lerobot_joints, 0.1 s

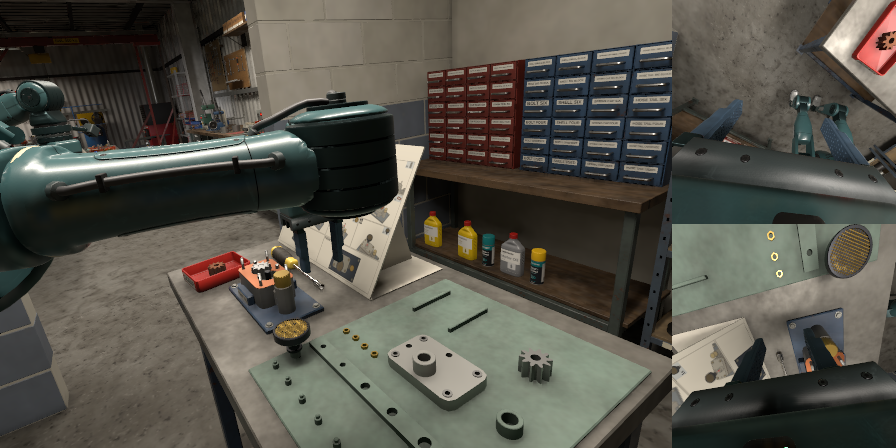R joints 91 48 -93 97 -90 87 -17, 484 -230 101, 0 1 -100, -92 40 0, 54. L joints 98 77 -77 125 104 -106 50, 337 319 214, 0 0 -100, 0 -100 0, 110. Torso joints 409. Base. Camera 11 -631 376, 75 57 -33, 58 -81 -10
{"right_j1.pos": 90.7, "right_j2.pos": 47.8, "right_j3.pos": -92.8, "right_j4.pos": 97.1, "right_j5.pos": -89.6, "right_j6.pos": 87.4, "right_j7.pos": -17.3, "right_grip.pos": 49, "left_j1.pos": 98.0, "left_j2.pos": 77.0, "left_j3.pos": -77.2, "left_j4.pos": 124.9, "left_j5.pos": 103.8, "left_j6.pos": -105.7, "left_j7.pos": 50.1, "left_grip.pos": 100, "t1.pos": 409.0, "forward.pos": 0.0, "left.pos": 0.0, "turn_left.pos": 0.0}

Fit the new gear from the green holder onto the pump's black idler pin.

{"right_j1.pos": 89.8, "right_j2.pos": 55.0, "right_j3.pos": -92.5, "right_j4.pos": 96.6, "right_j5.pos": -90.2, "right_j6.pos": 87.0, "right_j7.pos": -23.2, "right_grip.pos": 49, "left_j1.pos": 98.0, "left_j2.pos": 77.0, "left_j3.pos": -77.2, "left_j4.pos": 124.9, "left_j5.pos": 103.7, "left_j6.pos": -105.7, "left_j7.pos": 50.1, "left_grip.pos": 100, "t1.pos": 409.0, "forward.pos": 0.0, "left.pos": 0.0, "turn_left.pos": 0.0}
